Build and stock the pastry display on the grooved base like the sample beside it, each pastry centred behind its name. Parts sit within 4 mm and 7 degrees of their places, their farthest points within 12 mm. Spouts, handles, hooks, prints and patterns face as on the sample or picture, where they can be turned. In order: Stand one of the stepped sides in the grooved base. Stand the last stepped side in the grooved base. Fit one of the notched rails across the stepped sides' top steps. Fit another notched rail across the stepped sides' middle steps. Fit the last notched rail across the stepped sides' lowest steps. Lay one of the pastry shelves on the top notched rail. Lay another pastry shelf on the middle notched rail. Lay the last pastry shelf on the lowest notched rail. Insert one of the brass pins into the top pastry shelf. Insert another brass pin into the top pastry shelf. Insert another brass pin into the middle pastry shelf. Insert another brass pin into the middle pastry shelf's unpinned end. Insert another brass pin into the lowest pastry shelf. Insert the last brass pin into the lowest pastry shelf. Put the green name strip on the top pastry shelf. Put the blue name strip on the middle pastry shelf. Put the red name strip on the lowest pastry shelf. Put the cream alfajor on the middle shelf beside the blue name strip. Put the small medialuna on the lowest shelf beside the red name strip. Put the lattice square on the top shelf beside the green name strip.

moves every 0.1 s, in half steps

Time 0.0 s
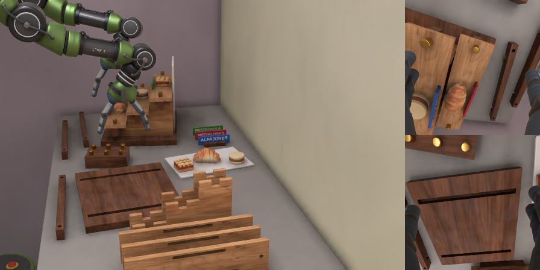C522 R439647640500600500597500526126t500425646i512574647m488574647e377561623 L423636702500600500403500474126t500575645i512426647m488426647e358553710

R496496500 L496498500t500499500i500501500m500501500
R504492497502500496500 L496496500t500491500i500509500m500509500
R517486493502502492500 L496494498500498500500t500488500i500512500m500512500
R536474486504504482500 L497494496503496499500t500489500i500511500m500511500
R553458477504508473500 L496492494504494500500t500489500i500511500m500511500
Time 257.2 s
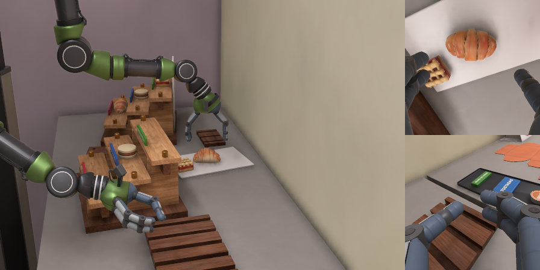C522 R473653507577526442440500420021t500480645i512518647m488519647e354584538 L506663657501600500600499493104t500561645i512441647m488440646e404588642

L517518515
L508506506
hold
hold
hold
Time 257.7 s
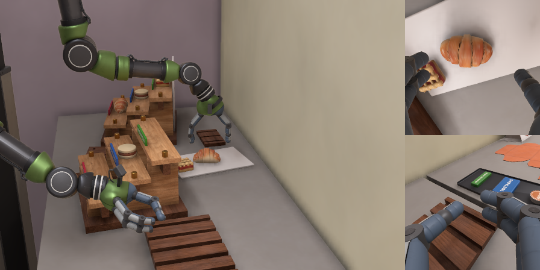C522 R473653507577526442440500420021t500480645i512518647m488519647e353584538 L508665659499600500600501495104t500561645i512441647m488440646e408588643

L492512503501498498500
L486528506
L483546507
L487554505
L492554503
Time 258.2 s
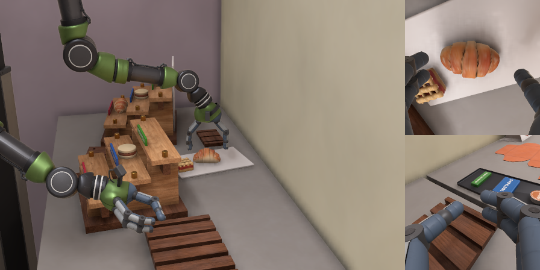C522 R473653507577526442440500420021t500480645i512518647m488519647e354584538 L506673659500600500600500495104t500561645i512441647m488440646e408588643

L497552501
L499546502
L498540499
L498526499
L498512499
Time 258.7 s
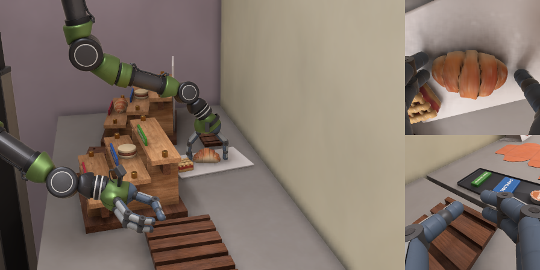C522 R473653507577526442440500420021t500480645i512518647m488519647e354584538 L506681660500600500600500496104t500561645i512441647m488440646e412587644

hold
hold
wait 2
Lt500496500i500503500m500505500
Lt500495500i500504500m500506500
Lt500495500i500504500m500506500
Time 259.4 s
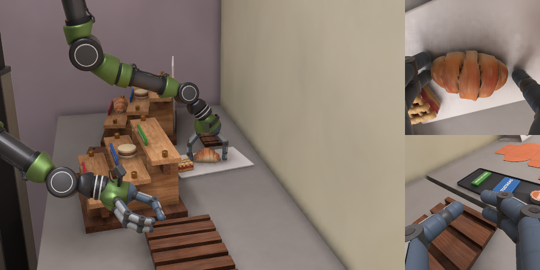C522 R473653507577526442440500420021t500480645i512518647m488519647e354584538 L506682660500600500600500496098t500558645i512443647m488444646e412587644

Lt500495500i500504500m500506500
Lt500495500i500504500m500506500
Lt500495500i500504500m500506500
Lt500499500i500504500m500501500
Li500505500
Li500505500
Li500499500m500501500
Lt500496500i500501500m500503500
hold
Li500502500
